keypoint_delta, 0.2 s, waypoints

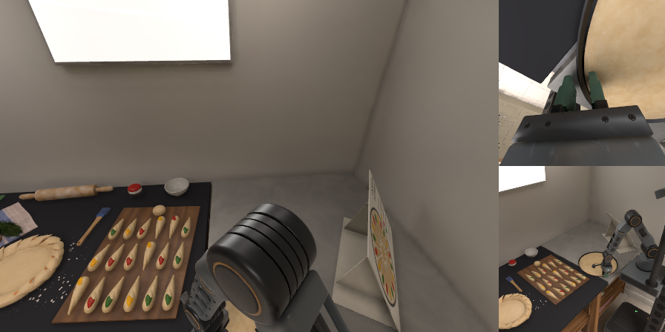R -99 720 250, 0 100 0, 51 0 86, 24. Base. Camera 739, 0 54 84, 100 0 0

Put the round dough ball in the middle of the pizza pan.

R500493500
